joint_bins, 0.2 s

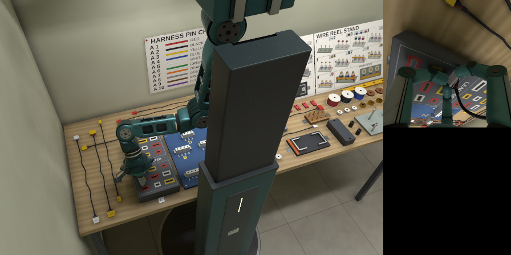R joints -78 2 86 30 -96 84, 106 279 823, 15 -9 -98, 99 -4 16, 21, tips 0 -7 128, 21 12 136, -23 13 138. Torso joints 812. Base. Camera -635 385 1924, 61 -26 -75, -37 -93 2

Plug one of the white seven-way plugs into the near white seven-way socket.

133 128 127 134 126 124 17 128 116 134 142 137 139 114 136 140 128 128 128 128
